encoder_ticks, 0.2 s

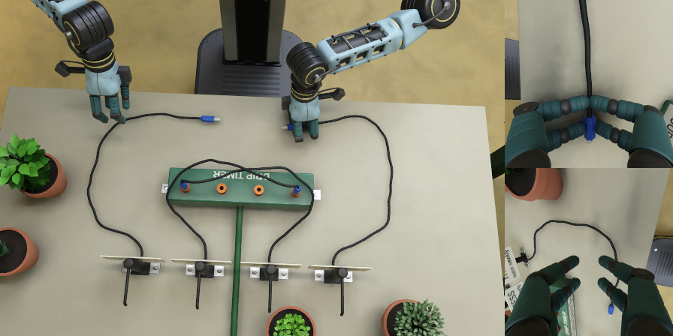R joints 44 66 -45 123 62 -87 -133, 470 -275 115, 34 0 -94, -94 0 -34, 26, tips 19 -21 131, 19 21 131, -19 21 131, -19 -21 131. L joints 42 39 -64 113 40 -92 -107, 446 136 -8, 25 5 -97, 95 19 25, 0, tips 18 8 108, 19 -7 107, -19 -11 106, -19 14 108. Torso joints 721. Camera 862 32 1058, -28 -1 -96, -4 100 0
2552,2804,1542,3447,2757,1055,538,26,19,-21,131,19,21,131,-19,21,131,-19,-21,131,2527,2489,1321,3332,2506,1000,835,0,18,8,108,19,-7,107,-19,-11,106,-19,14,108,721

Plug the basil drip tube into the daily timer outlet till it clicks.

2552,2804,1542,3448,2757,1054,538,26,19,-20,131,19,21,131,-19,20,131,-19,-20,131,2525,2490,1319,3330,2503,1004,835,0,18,-8,93,19,13,85,-19,9,87,-19,-9,85,721
